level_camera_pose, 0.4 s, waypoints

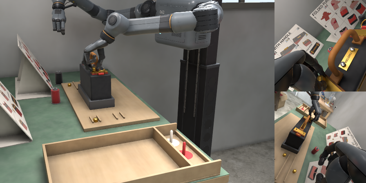R -401 235 1634, 0 100 0, 12 0 -99, 9, tips 17 29 107, 25 64 109, 6 44 75, -13 40 67. L -182 326 1279, 1 100 -1, 100 -1 -3, 9, tips 18 -36 122, 25 -62 124, 6 -61 123, -13 -41 61. Base. Camera 519, 0 32 95, 100 -1 0
R400559659500600500512500401009t500500500i500500500m500500500r500500500 L454582570501600499600499497009t500500500i500500500m500500500r500500500 B500500500

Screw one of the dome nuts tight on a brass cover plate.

Rt500500501 L454581570500600499575499434000t500497499i500502499m500502499r500500499
